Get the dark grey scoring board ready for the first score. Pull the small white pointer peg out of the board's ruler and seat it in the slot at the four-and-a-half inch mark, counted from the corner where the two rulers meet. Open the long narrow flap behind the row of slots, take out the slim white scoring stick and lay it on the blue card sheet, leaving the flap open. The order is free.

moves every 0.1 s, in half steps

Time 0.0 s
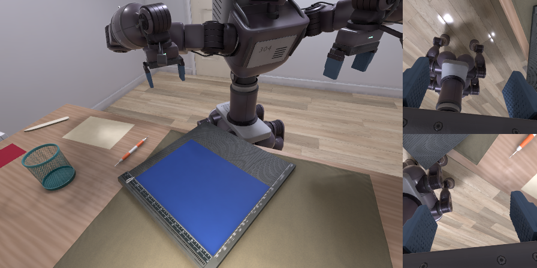C539 R467571405500600499407499464094e413550469 L595564384500600500407500464094e671529426

hold
hold
R498500496500498500500
R497502493499494498500
R494504487497490499500
R492508484497486497500
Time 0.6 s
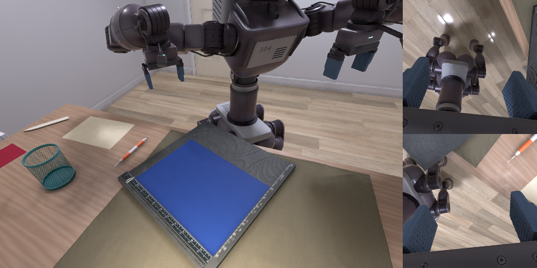C539 R467572403500600498409500459094e413550469 L595564384500600500407500464094e671529426

R492508477497482497500e499516489
R487510473497480497500e499520487
R485512467495476498500e500520485
R483516464495472498500e500522485
R482518460495468498500e501524482
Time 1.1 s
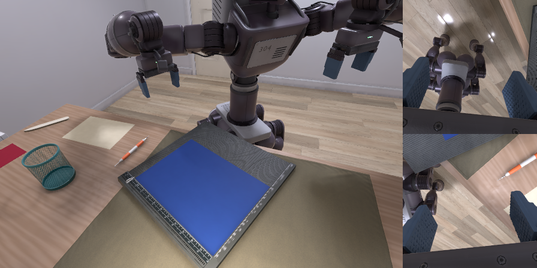C539 R463575396503600495419500441094e413555466 L595564385500600500407500464094e671529426

R480522456493466499500e502524481
R478524453491462500500e502524481
R478526453492460502500e500530480
R475528450492458502500e503528474
R475532446493456503500e503528474
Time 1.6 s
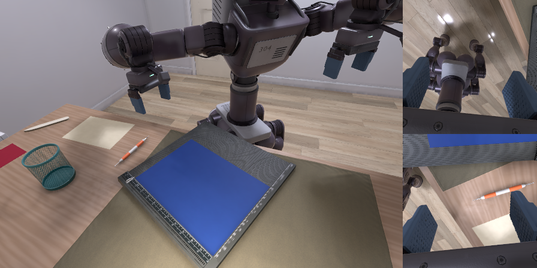C539 R458580385505599491440496420094e413561461 L595563385500600500407500464094e671529426

R473534446494454505500e503530474
R475536446492452506500e506532471
R474536448493452508500e506530471
R474542448493452510500e506526471
R477542445494452511500e506528471
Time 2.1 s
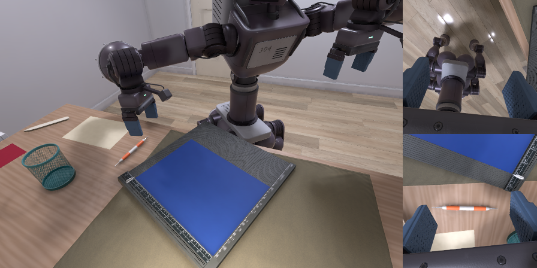C539 R451590369503599487482488402094e415569453 L595564384500600500407500464094e671529425

R475542450494450511500e508524470
R475542452497450512500e508524470 Le500506496
R477542451498452514500e510522469
R479536455498454514500e510518469
R478536462498454514500e510518473
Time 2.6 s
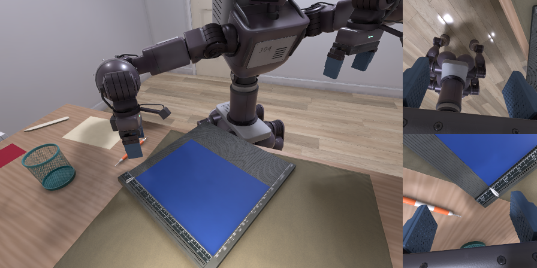C539 R446599359498599486521486403094e417574446 L595563385500600500407500464094e671529425

R481538463500456513500e510516473
R482538462502460514500e510516473
R483530468502462514500e509514476
R485524472501464513500e510514478
R486524475501468513500e508512483
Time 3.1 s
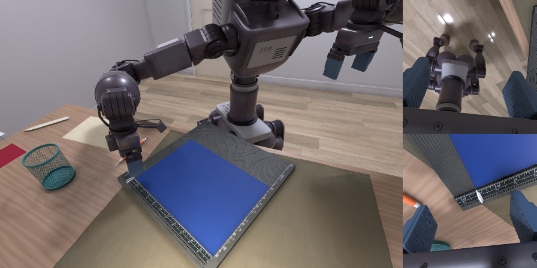C539 R441608349491598485557493418094e419578439 L595563384500600500407500464094e671529425

R489522476502472510500e508510483
R491520480502476510500e507510486
R492514484502480508500e505502487
R493510490501486506500e503502492
R495508494502490504500e502502495
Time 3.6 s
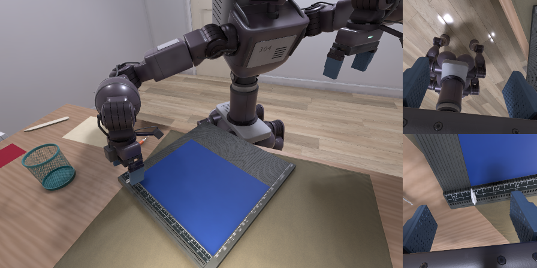C539 R438612345486598485570499429094e421579436 L595563385500600500407500464094e671529425

R497506495501494502500
hold
hold
hold
hold
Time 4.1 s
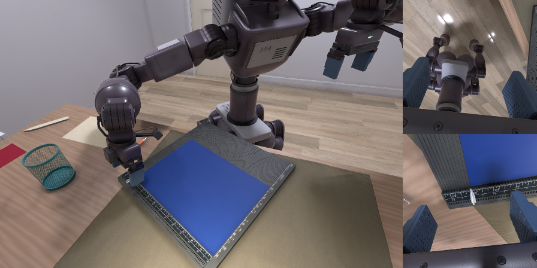C539 R438612345486598485572500430094e421580435 L595564385500600500407500464094e671529425

hold
R504510500500500500460
R508520498500502500460
R508526498500502500460
R505522497500502500460
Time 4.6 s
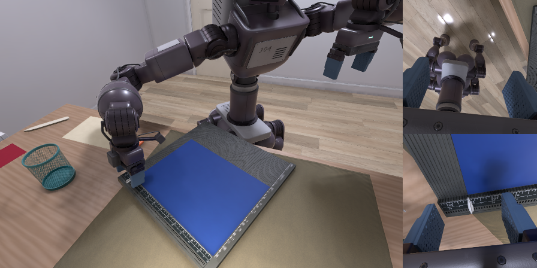C539 R439615344485598485571500430074e421581435 L595564384500600500407500464094e671530425

R503514501500500500460
R500508500500500500460
R500504500500500500461
R500502500
hold
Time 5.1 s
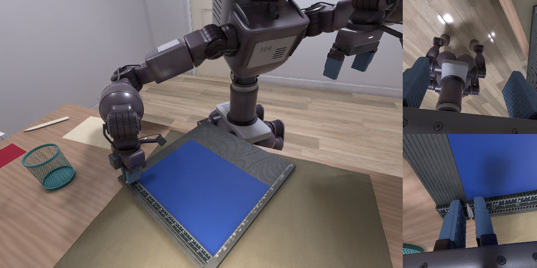C539 R440618344485598485571500430015e422582435 L595564384500600500407500464094e671530425

hold
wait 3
R500502500
R500502500500500500485
hold
hold
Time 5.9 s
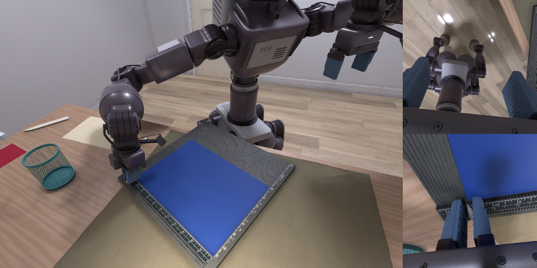C539 R440618345485598485571500430011e422582435 L595564384500600500407500464094e671530425

hold
hold
R500502500495500504500
R500502500491500509500
R501502502490500511500
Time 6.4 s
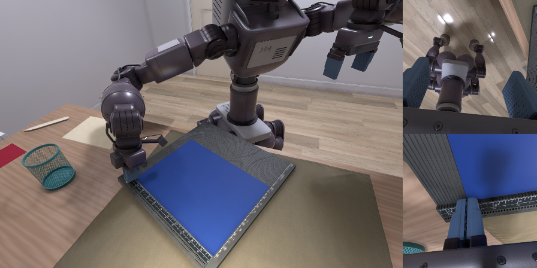C539 R440618345482597481571500430001e421582436 L595564385500600500407500464094e671529425

R500502500490500511500
R500502500489500510500
R500500500489500510500
R498498501
R498492501
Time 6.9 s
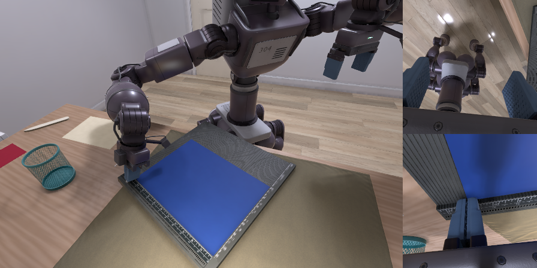C539 R440618345476594475571500430001e421582438 L595564384500600500407500464094e671530425

R500486500504500498500
R503478501508500494500
R503480501509500491500
R503486501508500490500
R503492501506500493500
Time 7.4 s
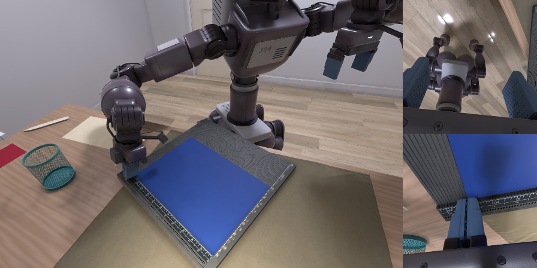C539 R440614345482596481571500430001e421580437 L595564384500600500407500464094e671529425

hold
hold
hold
R500502500497500503500
R500508500495500504500
R501512502492500506500
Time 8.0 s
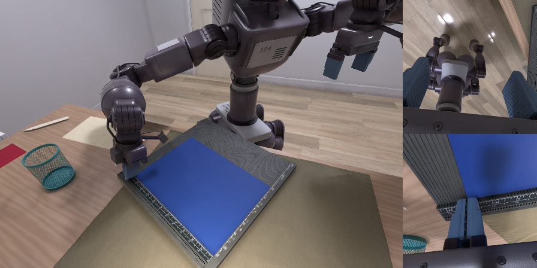C539 R440615345481596480571500430001e421580437 L595564384500600500407500464094e671529425

R501512502491500509500
R501512502489500510500
R501510502490500511500
R501508502490500511500
R500502500488500512500
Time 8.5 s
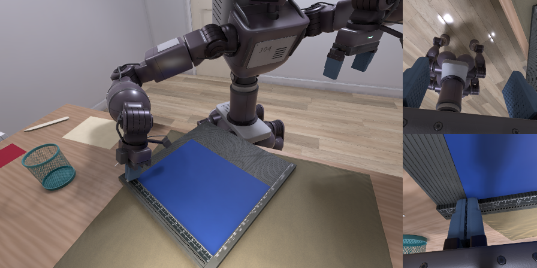C539 R440618345473592472571500430001e420582439 L595564384500600500407500464094e671529425

R500502500486500513500
R500502500486500513500
hold
R500502500497500503500
hold
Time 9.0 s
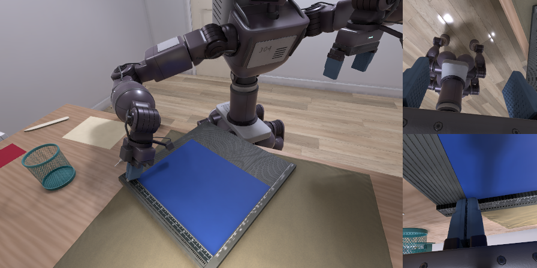C539 R441618345466587464571499430001e420582441 L595564384500600500407500464094e671530425

hold
R500492500
R503484497
R519478480505500496500
R540482462507500492500e516492444
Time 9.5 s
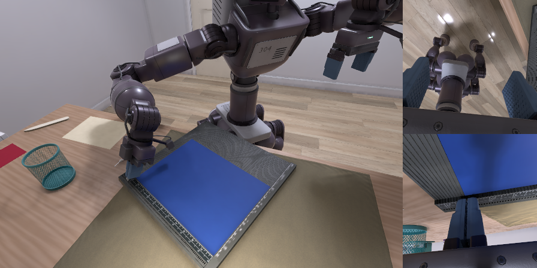C539 R441616345466587464571499430001e420580439 L595564384500600500407500464094e671530425

R557492443510500489500e527490419
R566500434514500487500e535494409
R571498430514498487500e542494406
R571498430514498487500e550506408
R571496430513498485500e557514410
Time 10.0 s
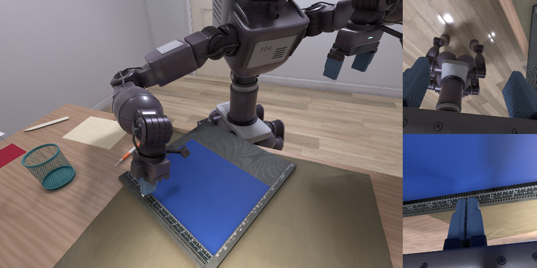C539 R457614328475594475571500430001e429579417 L595564384500600500407500464094e671529425

R571500430513500485500e565524412
R568504433513498485500
R561506441510498489500
R543504460506500493500
R528504474
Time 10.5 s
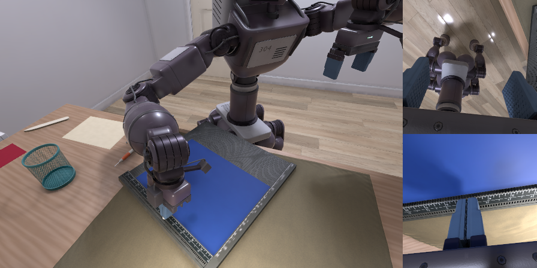C539 R472614314485598485571500430001e444584399 L595564384500600500407500464094e671529426

R512504488500500500500
hold
R500500500
hold
hold
hold
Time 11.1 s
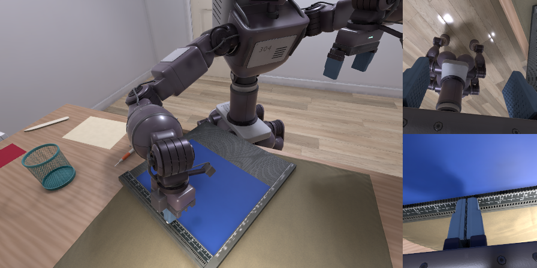C539 R474615312485598485571500430001e446585398 L595564384500600500407500464094e671529426

R496504502
R494506501
R494508501
R496508502
hold
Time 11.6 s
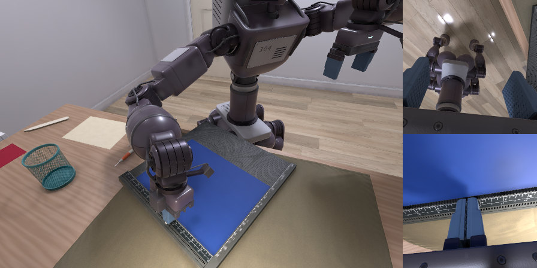C539 R473616312485598484571499430001e446585398 L595564385500600500407500464094e671529426

hold
hold
R498504501
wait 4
R498504501
hold
R497504503
hold
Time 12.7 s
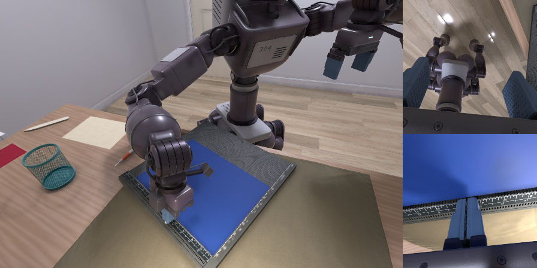C539 R472616313485598484571499430001e445585399 L595564385500600500407500464094e671529426

R498504501
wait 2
R500504500
R500508500
R500512500
R500514500
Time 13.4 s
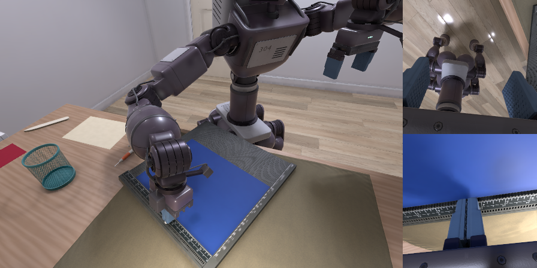C539 R472617313485598484571500430001e445586399 L595563385500600500407500464094e671529426

R500516500
R500520500
R500520500
R500526500502500499500
R500528500
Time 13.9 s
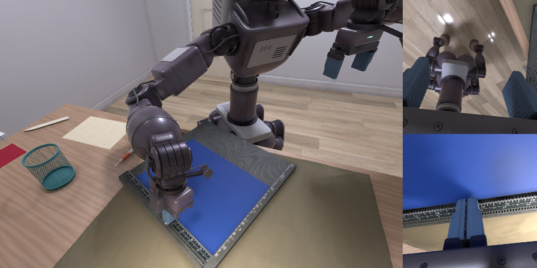C539 R472618313485598484571499430001e445586399 L595563385500600500407500464094e671529426

R500530500
hold
hold
R498524501
R498518501
R497512499
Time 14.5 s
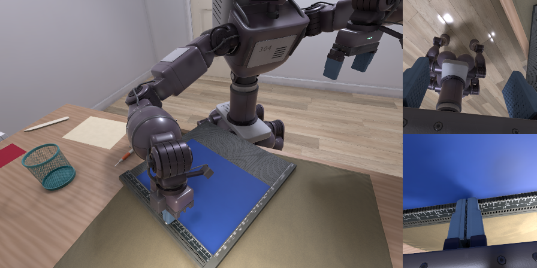C539 R472618313485598484571499430001e445586399 L595564385500600500407500464094e671530425

R497504499
R497500499
R497498499
hold
R500498500
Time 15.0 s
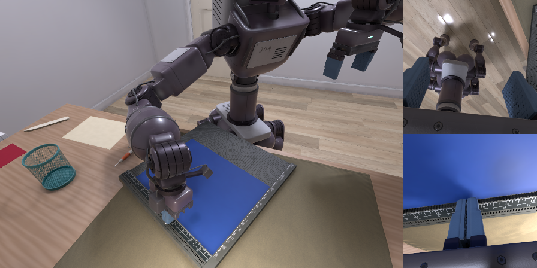C539 R472617313486598485571500430001e445586399 L595563384500600500407500464094e671529425

hold
hold
hold
R500500500500500500514 L485510505498502505500
L467518509496504511500
L440530517493508519500
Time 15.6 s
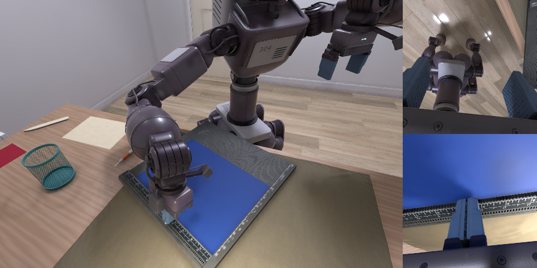C539 R472617313486598485571499430004e445586399 L590565386495600498406495466094e670530425

L419536520489510525500
L406542526488512527500
R500502500 L402542526487514530460
R500496500 L403542528487514530460e472542478
R500488500502502499500 L404540527487512530460
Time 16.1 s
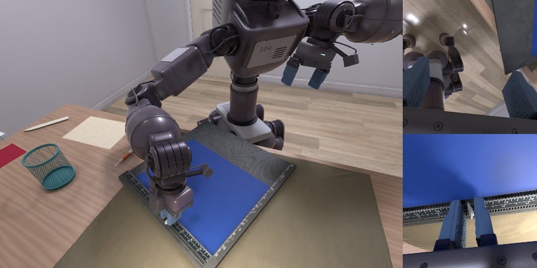C539 R472616313486598485571500430015e445585399 L567575392471595490408469478093e665541419

R499478503506512495500 L404540527487512530500
R497472503515526489500 L402540526487514530460
R494472505527546481500e519480474 L402540526487514530460
R490476507535562475530e515456471 L403540528487512530460
R481482511540572473500e506442475 L405540528487512530460
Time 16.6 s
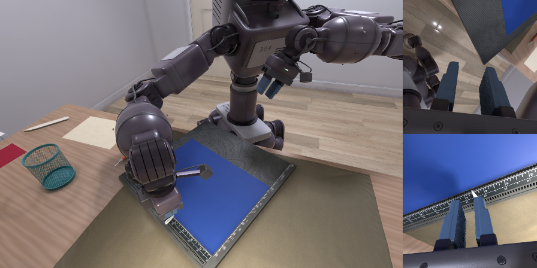C539 R471610314499600507543506410015e448581394 L543585399447583485417445492022e655554414

R475486512540574473500e502440481 L405538528487512530470
R472492511540574473500e508462483 L404540527487514530500
R473494508539574471500e509478487 L405540524487512530500
R475494507539574471500e514492487 L408544525487512528500
R474494505539574471500e512502488 L410548524488512527500
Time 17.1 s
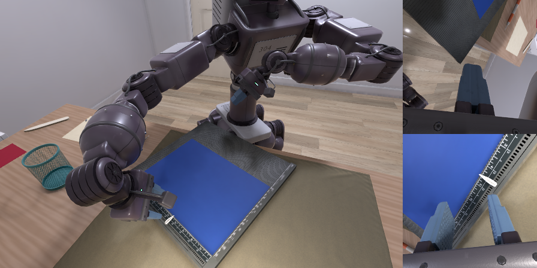C539 R464608317537589528486535408045e450572390 L519595406426565484433426508000e641571412

R475494503539572471500e511510490 L413554521490510522500
R473496504539572471500 L416558519493506514500
R474498501538568473500 L424558513497502508500
R478502501535562475500 L435556512
R487508500525544482500 L455544508e456528509
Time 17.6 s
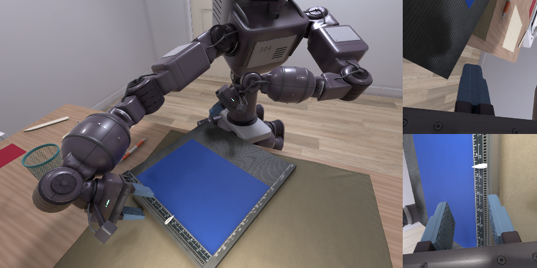C539 R458607317571567521453568443045e451575390 L500609410419557485441420513000e625587414

R493510499515526489500 L471530505e472514506
L488514499e487502501
R501502502502504499500
R502500499
L502500499
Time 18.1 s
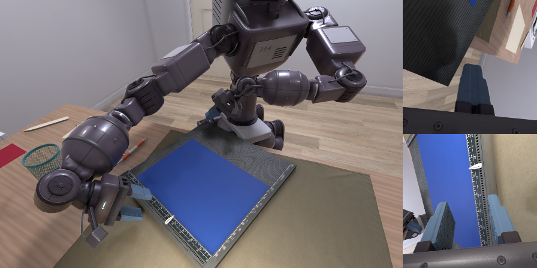C539 R457608317575564518451571450045e450577391 L497611410420557484441420513000e622589415

R500500500
L499504503
L496514506
L493524508
L491530509
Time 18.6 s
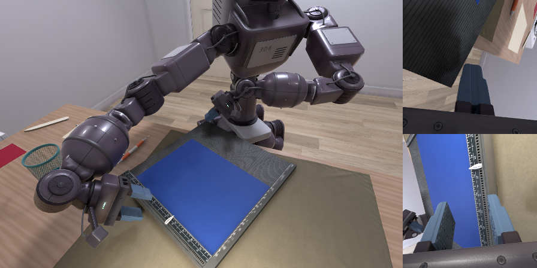C539 R457608317575564518451571450045e450577391 L496614411420557484441420513000e621591415

L493528508
L496522506
L499516503
L501512502
L500510500
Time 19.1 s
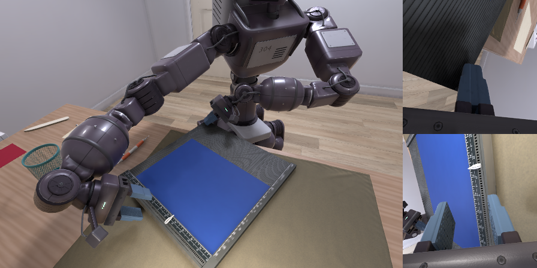C539 R457608317575564518451571450045e450576391 L496619412420557484441420513000e620595417

L500510500
L500512500
L500514500
L499516498
hold
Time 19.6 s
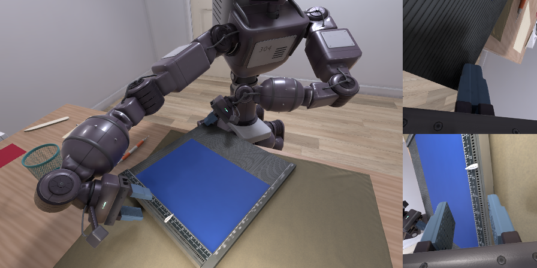C539 R457608317575564518451571450045e450577391 L496619412419556484442420513000e620596418

L499516498
hold
hold
hold
hold
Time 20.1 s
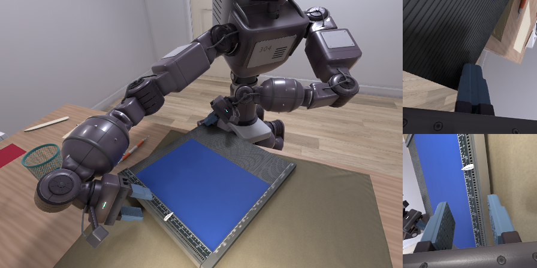C539 R457608317575564518451571450045e450577391 L496620412419556485442420512000e620596418

hold
L499516498
hold
L499518498
L499518498
hold
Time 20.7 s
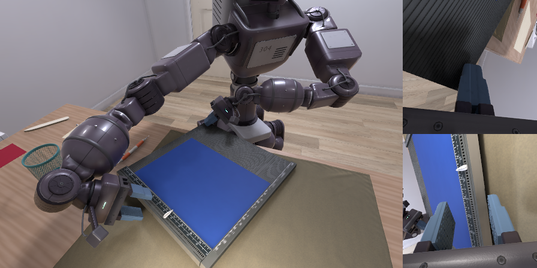C539 R457608317575564518451571450045e450577391 L496620412419556485442419513000e620596418

hold
hold
R503504501
R507508506499500503500
R510516513
